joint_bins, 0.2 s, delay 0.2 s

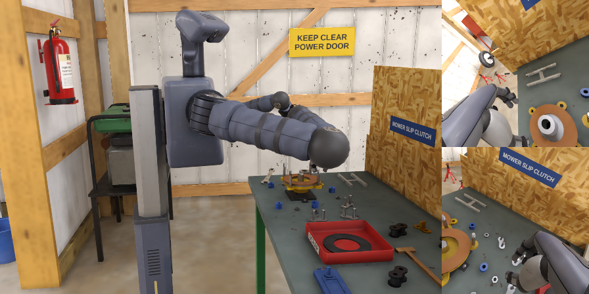R joints 77 48 -83 133 47 -80 94, 454 -90 166, -2 26 -97, 100 -5 -4, 10, tips 15 29 125, 16 64 125, 6 44 75, -10 40 66, -21 39 59. L joints 53 54 -51 120 41 -92 65, 532 258 163, 0 -1 -100, -97 -25 0, 61, tips 15 -9 124, 23 -86 126, 6 -85 125, -10 -40 66, -21 -39 59. Torso joints 768. Base. Camera -78 -1245 553, 16 96 -24, 98 -17 -3

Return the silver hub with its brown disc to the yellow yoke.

128 127 128 128 128 128 128 27 128 128 128 128 128 128 128 128 128 128 128 128 128 128 128 130 129 125 129 129 129 129 160 128 128 128 128 128 128 128 128 128 128 128 128 128 128 128 128 127 128 127
